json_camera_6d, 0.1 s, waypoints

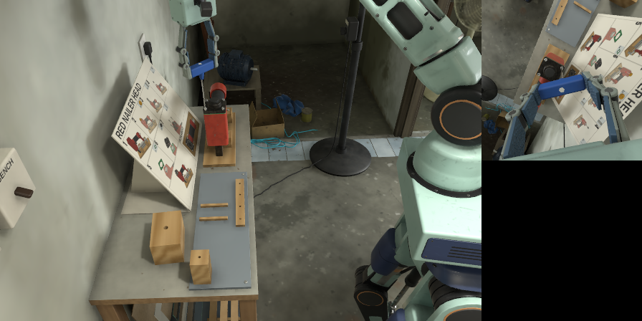R -105 -249 1018, 5 76 64, -73 47 -50, 75. Base. Camera 783, -4 -77 -64
{"arm": {"position": [-0.105, -0.249, 1.018], "rotation": [0.683, 0.445, -0.579, -0.729, 0.466, -0.502], "gripper": 0.075}, "base": [0.000, 0.000, 0.000]}

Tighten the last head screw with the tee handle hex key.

{"arm": {"position": [-0.104, -0.243, 1.023], "rotation": [0.673, 0.452, -0.585, -0.738, 0.460, -0.494], "gripper": 0.065}, "base": [0.000, 0.000, 0.000]}
